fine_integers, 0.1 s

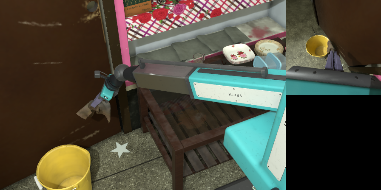R 748 521 588, 35 51 -79, 84 -54 2, 3. Camera -410 655 1707, 69 -22 -69, -37 -93 -7
74813,52126,58764,-23853,-13169,-8334,347

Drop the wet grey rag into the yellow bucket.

74656,57734,58518,-23462,-13066,-8756,0
